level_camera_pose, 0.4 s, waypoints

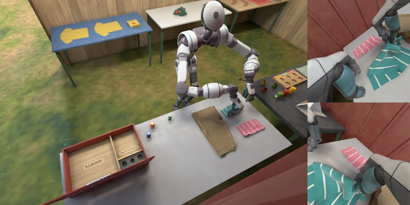R 794 1274 909, -1 100 0, 63 0 -77, 0, tips 21 45 154, 31 63 155, 7 60 153. L 955 1267 1068, 0 100 1, -33 -1 94, 48, tips 21 -24 153, 30 -92 155, 6 -92 154. Base. Camera 1369, 0 78 62, 100 0 0
R699818477499600500563500423000t500500500i500500500m500500500 L739817517500600501467499594048t500500500i500500500m500500500 B500500500

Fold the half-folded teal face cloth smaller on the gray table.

R700821468499600499563500423000t502519493i499487495m500497498
